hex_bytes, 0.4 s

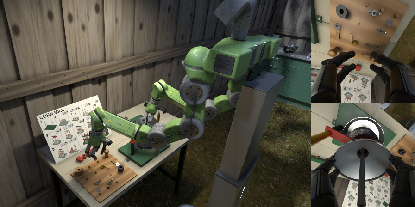R -3 725 1145, -26 97 5, -19 1 -98, 118, tips 18 -69 147, 18 65 147, -18 67 147, -18 -69 147. L -265 801 912, -12 99 6, -44 1 -90, 36, tips 18 26 146, 18 -26 146, -18 -26 147, -18 26 146. Base. Camera 932, 3 46 89, 100 -7 0

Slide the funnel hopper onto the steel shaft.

8088018158008008002E9800800800800800800800800800800800800800800800800800800B69800800800800800800800800800800800800800800800
